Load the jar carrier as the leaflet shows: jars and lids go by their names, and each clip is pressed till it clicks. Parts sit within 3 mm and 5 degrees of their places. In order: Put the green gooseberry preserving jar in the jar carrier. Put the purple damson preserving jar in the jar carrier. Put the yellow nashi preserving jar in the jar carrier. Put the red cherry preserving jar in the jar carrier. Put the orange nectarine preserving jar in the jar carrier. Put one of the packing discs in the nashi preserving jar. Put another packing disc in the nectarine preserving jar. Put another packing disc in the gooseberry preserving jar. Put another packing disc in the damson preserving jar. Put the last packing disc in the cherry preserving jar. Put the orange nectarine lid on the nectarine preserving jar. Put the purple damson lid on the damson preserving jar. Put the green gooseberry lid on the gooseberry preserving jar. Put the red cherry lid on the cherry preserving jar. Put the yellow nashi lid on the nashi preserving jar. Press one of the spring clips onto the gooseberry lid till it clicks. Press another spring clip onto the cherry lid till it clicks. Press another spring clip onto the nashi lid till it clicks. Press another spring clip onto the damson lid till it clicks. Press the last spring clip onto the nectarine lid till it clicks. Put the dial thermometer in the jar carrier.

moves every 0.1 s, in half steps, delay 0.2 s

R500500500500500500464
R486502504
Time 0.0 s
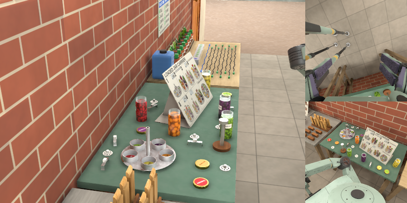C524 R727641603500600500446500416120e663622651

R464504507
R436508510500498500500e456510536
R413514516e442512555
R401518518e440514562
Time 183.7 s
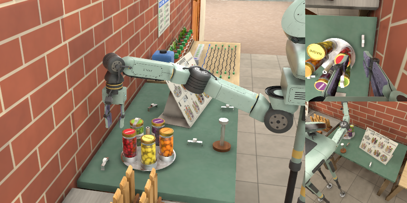C524 R457668572496600501402496519040e540634599

R470578496
R478556503501498503500
R488534504
R496516501
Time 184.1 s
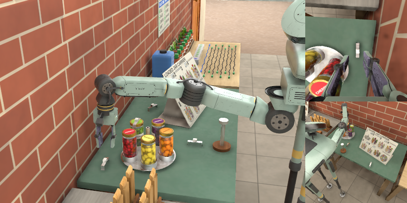C524 R450686568495600501402495518040e537642594

hold
hold
hold
hold
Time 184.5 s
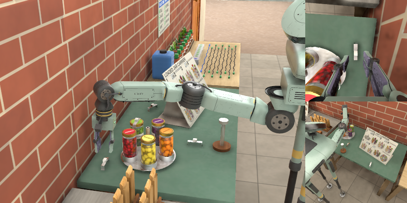C524 R449689569494600502402494517040e537643595

hold
R497520501500500500496
R497540501498500499486
R497550501
R500546500
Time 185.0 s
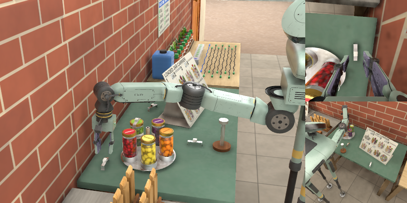C524 R448693569494600501402494517034e537645596

R500536500
R500524500
R500512500
hold
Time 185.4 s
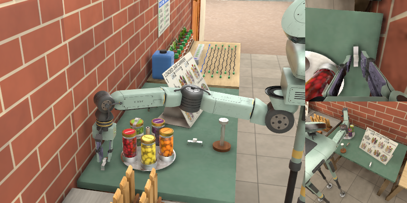C524 R448701569495600501402495517026e537649598

hold
R500498500499500502474
hold
hold
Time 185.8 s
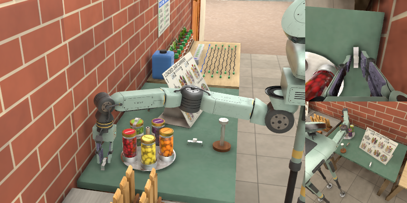C524 R448701569494600501402494517026e537649598

hold
R500502500
hold
hold
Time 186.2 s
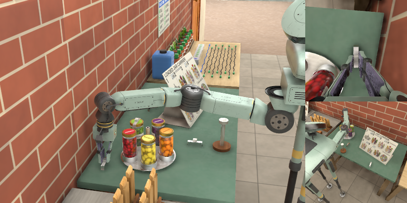C524 R448701569494600501402494517014e537649599

hold
hold
hold
R500478500
R504452501501500498500
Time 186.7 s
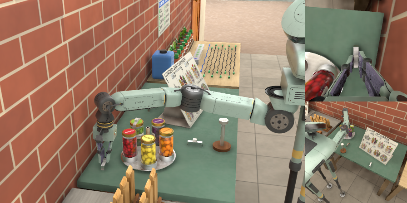C524 R448701569494600501402494517013e537649599

R515424507501502498500
R527410515501504498500
R529402526499504497500
R527402532499504496500
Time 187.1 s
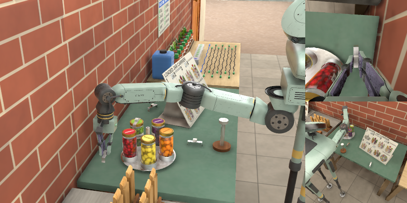C524 R450690570494600501402494518013e537645598

R530404535499504496500
R539408534499504496500
R559428526499506496500
R575452516499508496500
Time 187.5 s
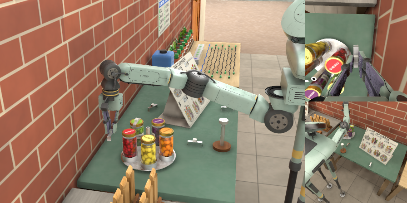C524 R457669577496600500402496521013e541634603

R571480507499506496500
R555498499497504495500
R528504497
R513504498
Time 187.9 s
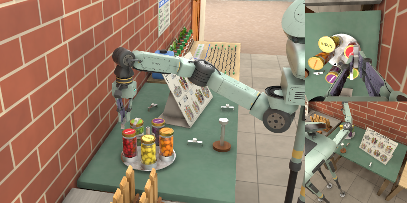C524 R472660580498600500403498526013e549627619

R504502499501500498500
R501502498501500498500
hold
hold
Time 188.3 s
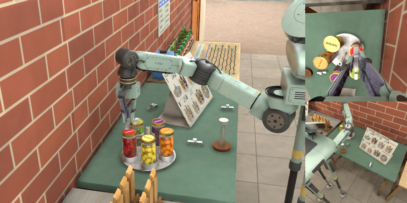C524 R474661579500600500403500526013e550627620

hold
R498512499
R498526499
R498532499
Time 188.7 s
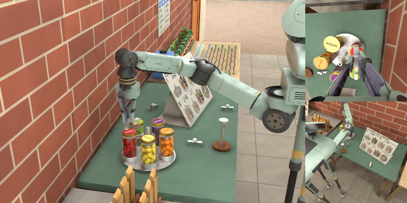C524 R474662579500600500403500526013e550627620

R498530499
R500530500
R500530500
R500528500
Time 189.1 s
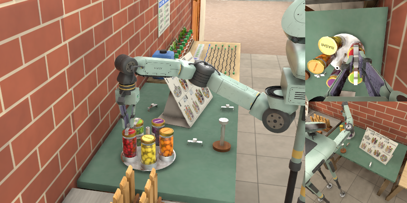C524 R473668579500600500403500526013e549631622

R500526500
R500522500
R500528500
hold
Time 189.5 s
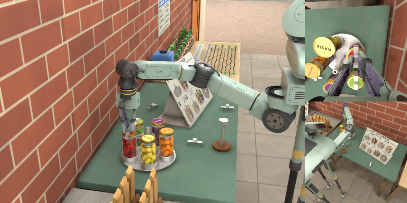C524 R473671579499600500403499526013e549632624

R499528502
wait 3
R500518500
R500510500
R499504502
R499498502
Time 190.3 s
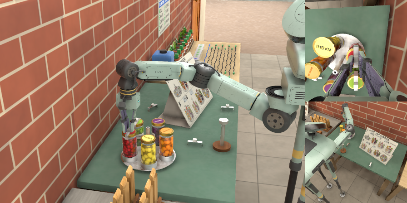C524 R473672579499600500404499526013e549632624

R500496500
R500494500
hold
hold
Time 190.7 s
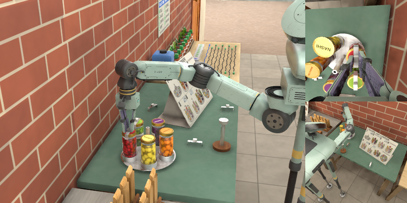C524 R473672579500600500403500526013e549632623

hold
R500500500
R500504500500500500513
hold
hold
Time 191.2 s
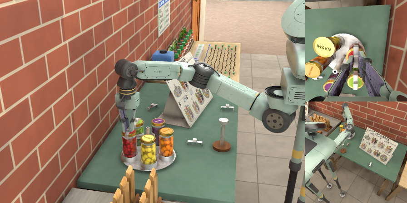C524 R473672579500600500403500526013e549632623

hold
R502498501
R504476501500502500500
R508454503500506500514
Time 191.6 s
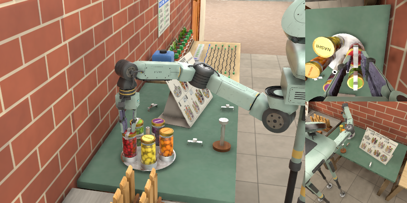C524 R473672579500600500403500526026e549632623

R527450509500518500500
R549458516500530500500
R562472523500534500500
R566480524500538500500
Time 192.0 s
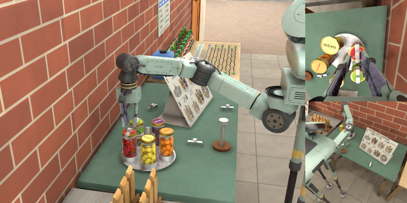C524 R477663580500600500406500535033e553627626

R566490524500538500500
R566496522499538497500
R568502523499538497500
R566506522499538497500
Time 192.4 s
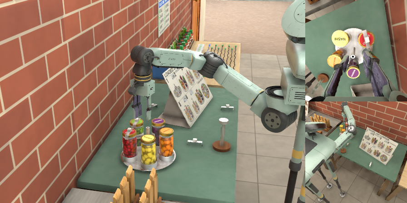C524 R491659585499600500419499559040e564623637

R566510524501540498500
R566514524501540498500
R568520524499538497500e546518547
R565526526498538499500e543532550
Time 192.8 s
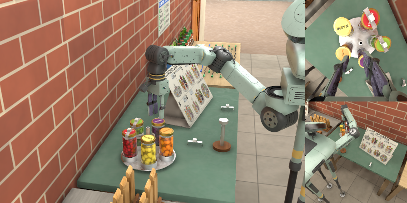C524 R504660590499600500437499577040e573620645

R563532527498538499500
R563534527501538498500
R562540529501538498500
R561546531499538497500
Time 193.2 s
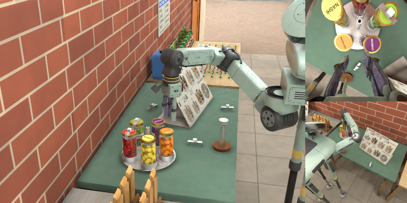C524 R518666595499600500461500592040e584624655

R560550530499536497500
R559554532498538499500
R557556531500536500500e556544535
R553554530501534498500e548554535
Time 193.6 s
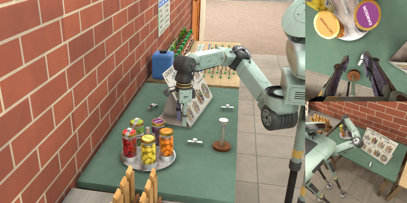C524 R533677602500600500492500600040e602626663

R541546524501528498500e542536525
R528534518501520498500
R516520509500510500500
R506508506500504500500
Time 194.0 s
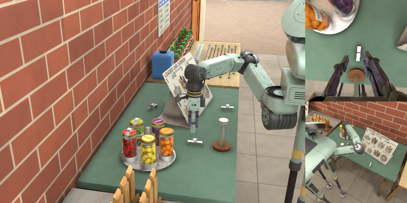C524 R542687608500600500514500599040e609633668

R503502503
hold
hold
hold
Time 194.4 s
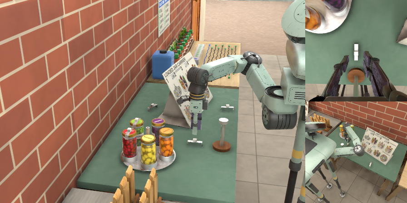C524 R544689609500600500519500598040e612634669

hold
R500520500500500500496
R500540500500500500486
R500548500
R501544498
R500536500
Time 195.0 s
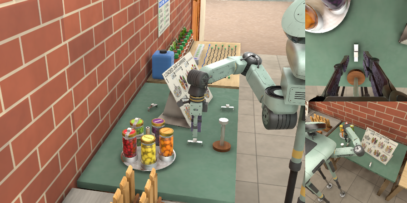C524 R544694609500600500519500598037e612636670

R498524499
R500512500
hold
hold
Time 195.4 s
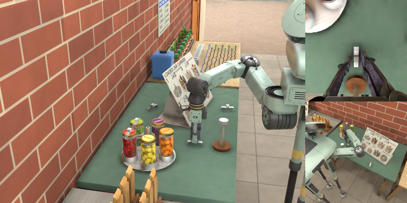C524 R544701609500600500519500598026e611639670

R500500500500500500474
hold
hold
hold
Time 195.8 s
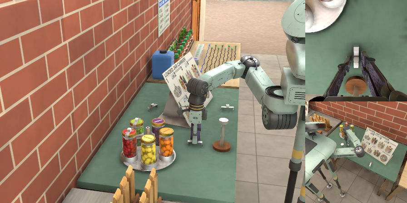C524 R544702609500600500519500598024e611639670

hold
hold
hold
hold
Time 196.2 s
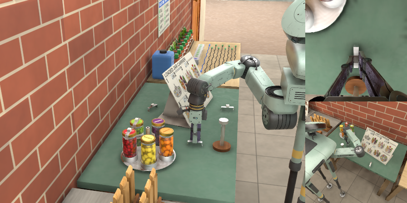C524 R544702609500600500519500598013e611639670

hold
hold
R498474499
R497446497500496500500
R487422489500486500500
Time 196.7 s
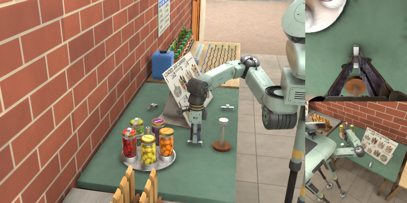C524 R544701609500600500519500598013e611639670

R475410481500476500500
R463406471501466498500
R458410467501462498500
R455422464500462500500
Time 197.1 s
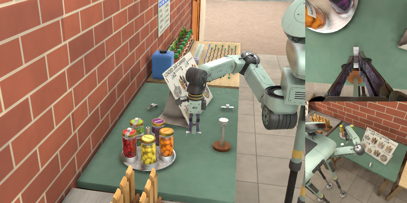C524 R541687607499600500509500600013e608633668

R451430463498460499500
R452440461500460500500
R451450463500462500500
R451460463499462502500
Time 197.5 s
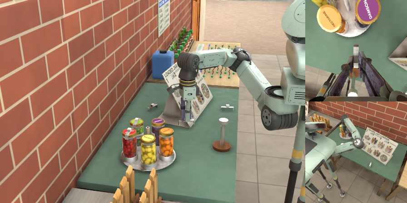C524 R531667599501600500477501597013e591626660

R452470461499462502500
R452482459499462502500
R452490459500460500500
R452498459500462500500
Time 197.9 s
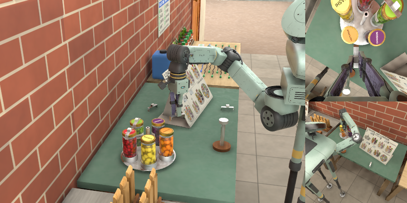C524 R520659590500600500450501587013e578625652

R451500458501462503500
R452502459501462503500
R454504460499462502500
R455506458499462502500
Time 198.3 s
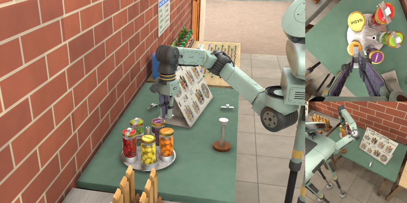C524 R511659583501600500430500571013e569626645

R453508457499462502500
R455506458499462502500
R458506461499464502500
R466504468500472500500
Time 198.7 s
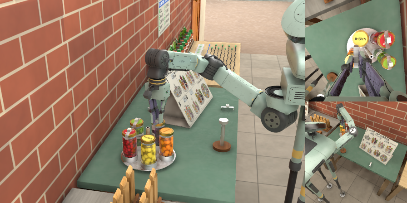C524 R500660573500600500411500546013e557629634

R476504477500480500500
R487502487499488502500
R495500496499494502500
R498500499
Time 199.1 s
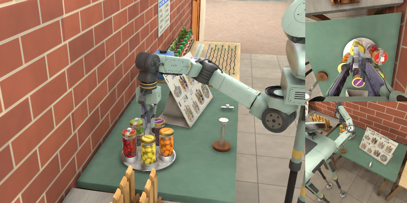C524 R493661566501600500404501528013e553630627

hold
hold
hold
hold
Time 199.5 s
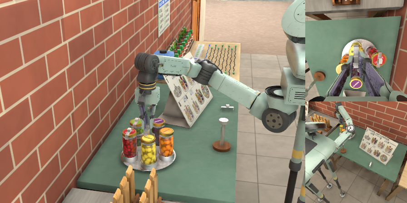C524 R493661566500600500403500526013e552630627

R500512500
R498526499
R497532501
R500530500
R500530500
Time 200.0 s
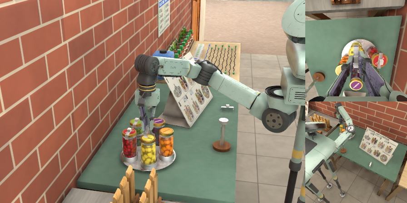C524 R493664566500600500404500526013e552632628

R500532500
R500530500
R500526500
R500522500
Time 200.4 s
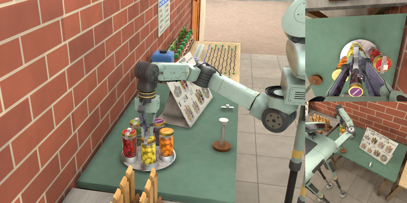C524 R493670566500600500404500526013e552634630

R500528500
hold
hold
hold
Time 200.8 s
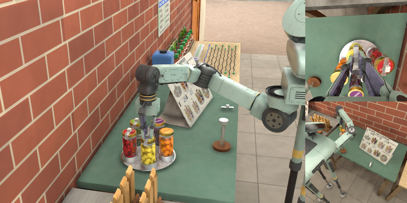C524 R493672566499600500404499526013e552635630

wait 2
R500518500
R500510500
R500502500
R500496500
R500494500
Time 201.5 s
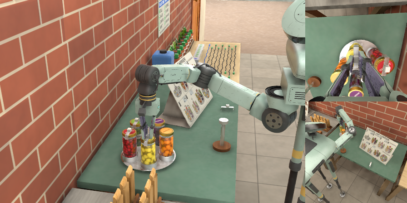C524 R493672566499600500404499526013e552635630

hold
hold
hold
R500496500
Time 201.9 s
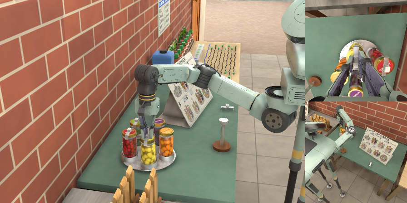C524 R493672566500600500404500526013e552635630

hold
hold
hold
R500500500
R500504500500500500513
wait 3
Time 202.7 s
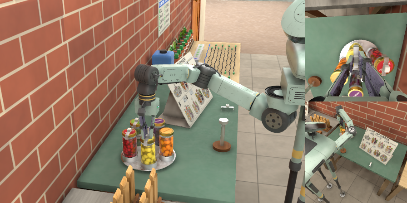C524 R493672566500600500404500526014e552635630

R500498500
R503480499
R506458496500500500514
R524440485497504501500
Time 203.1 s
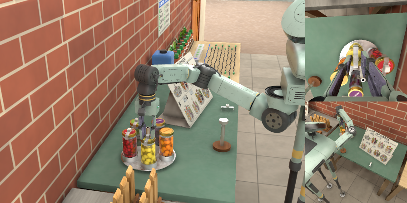C524 R493672566500600500404500526026e552635630

R545434471497506501500
R566440461496506501500e513474500
R574450453495508503500e512478502
R579460452493508502500
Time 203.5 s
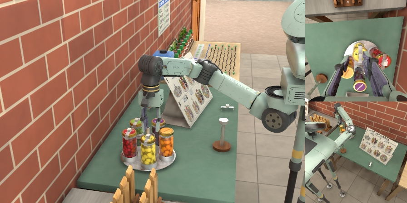C524 R500659562499600498404500529040e554628629

R584466450494508500500
R586472448494510500500
R586474448494510500500
R587474447492510499500
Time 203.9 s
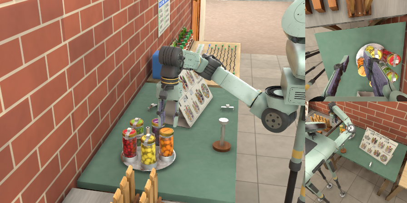C524 R517651551497600494406499535040e557623629

R587474447492508499500
R582476449492508499500
R577476452494508500500e488496479
R564480460494506500500e480506477
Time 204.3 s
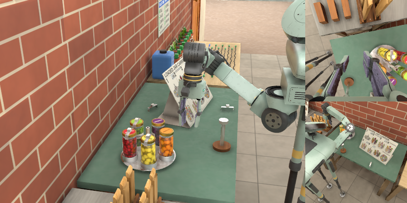C524 R535645540495599489409500541040e560617628

R544488470496504499500
R524494485
hold
R500500500498500499500
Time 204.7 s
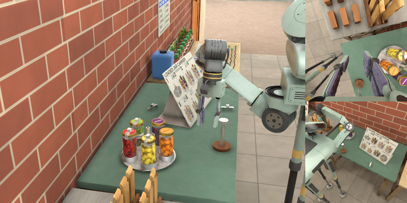C524 R548641533494599487411501545040e558616624

hold
hold
B500499500
B500497500
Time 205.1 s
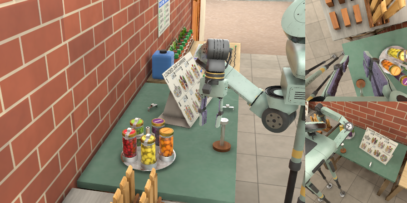C524 R548641532494599486411501545040e558616624

B501494500
B501491500
B501489500
B501487500
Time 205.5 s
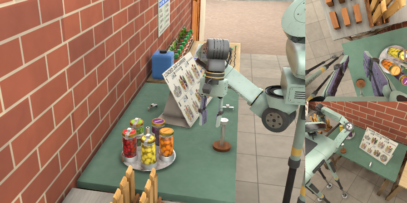C524 R548641534494599486411501545040e558616625

B502484500
B502482500
B502480500
B502478500
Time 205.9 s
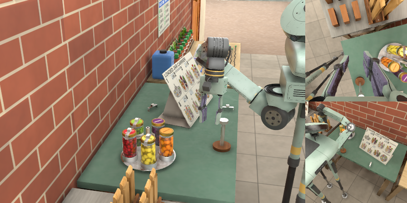C524 R549641539494599486411501545040e559616631

B503475500
B503473500
B503472500
B503470500
